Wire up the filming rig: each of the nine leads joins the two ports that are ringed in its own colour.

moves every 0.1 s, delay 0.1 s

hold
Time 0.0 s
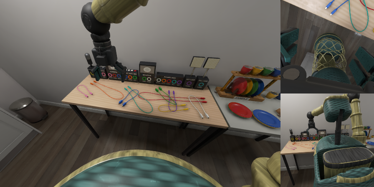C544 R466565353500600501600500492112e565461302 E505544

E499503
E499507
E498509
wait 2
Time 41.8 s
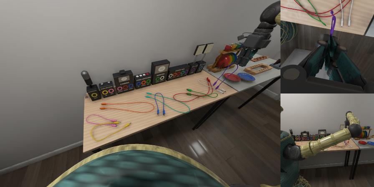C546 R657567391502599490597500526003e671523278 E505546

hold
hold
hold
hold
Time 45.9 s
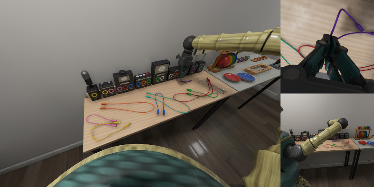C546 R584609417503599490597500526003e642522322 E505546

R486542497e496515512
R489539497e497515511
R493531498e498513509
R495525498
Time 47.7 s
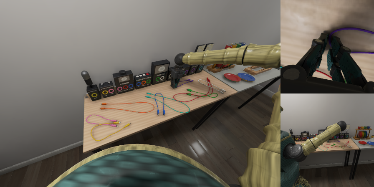C546 R577633415502600490597500526013e639531329 E505546

R499489500500500500508
R499488500
R499488501500500500539e501498498
R499490501
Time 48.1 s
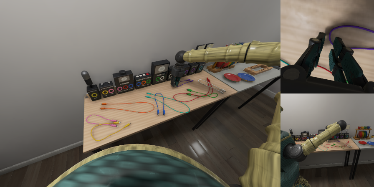C546 R577629415502600491597500526024e639529328 E505546

R500493501
hold
hold
hold
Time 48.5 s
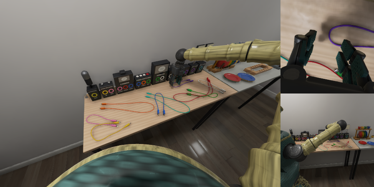C546 R577626416502600490597500526056e640528328 E505546

hold
R499499501
R500498500
R501496500
R502494499
R506492498
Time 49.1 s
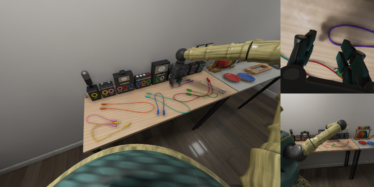C546 R577626416502600490597500526056e640528328 E505546

R512491497500499500494
R521491495500497500500e513501488
R530493494500496500491e518503483
R539495492500496500500e522503478
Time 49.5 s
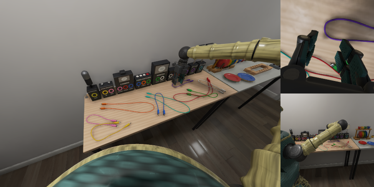C546 R583622415502600491596500528050e643527324 E505546

R547496490500495500495e526505474
R554497488501494500500e528507471
R559499487501494500500e529509468
R562500487500493499500e527511468
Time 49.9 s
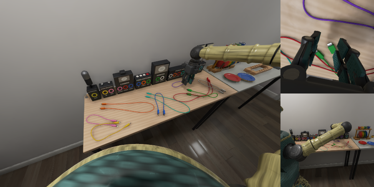C546 R603620411502600491594501535040e654529313 E505546

R562499487500493499500e525511468
R562499487500493500500e524512468
R562499487501493500500e522512469
R561501487501493499500e519512471
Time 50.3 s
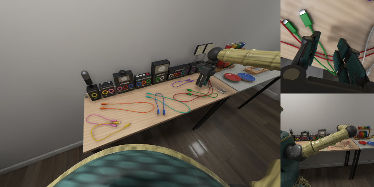C546 R631620405503600492589501545040e666535298 E505546

R560502487500493499500e516513474
R555502488500494499500e513511478
R550502490500495500500e511511481
R541503492500495500500
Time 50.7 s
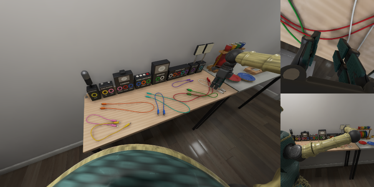C546 R657621399504600493584501554040e673540286 E505546

R532504493500496499500
R523503495
R514502497501498499500
R507501499
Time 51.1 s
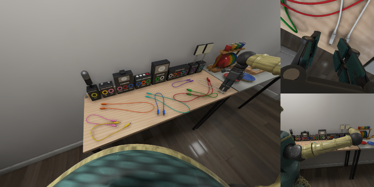C546 R672623396504600494581501558040e676543282 E505546

R503501499
hold
hold
hold
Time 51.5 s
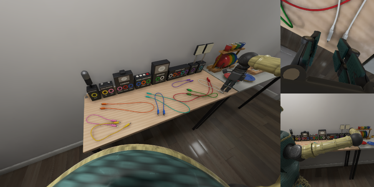C546 R675624396504600494580500559040e677544281 E505546

R500499500500501500475
R501499499
R501499498500501500500
R500500498500502500500
R500504499
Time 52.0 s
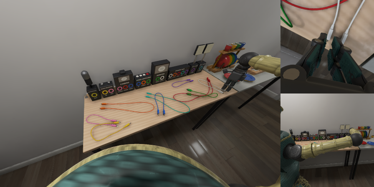C546 R675623395504600494581500558015e677544280 E505546

R501509499500502500500
R501513498
R500515498
R500516498e501506502
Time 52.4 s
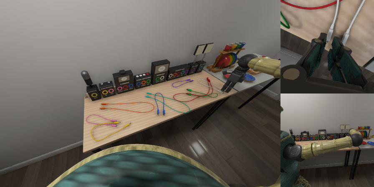C546 R676627395504600494583500556015e677545280 E505546

R500515499e501507503
R500511500e501506501
R500507499
R499503499
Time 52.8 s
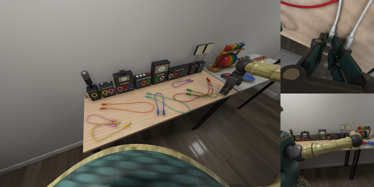C546 R676634395504600494583500556015e677547281 E505546

hold
hold
R499499500500500499485
hold
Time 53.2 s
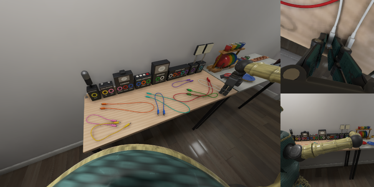C546 R676635394504600494583500556015e678548281 E505546

hold
hold
hold
hold
R498497500500502500500
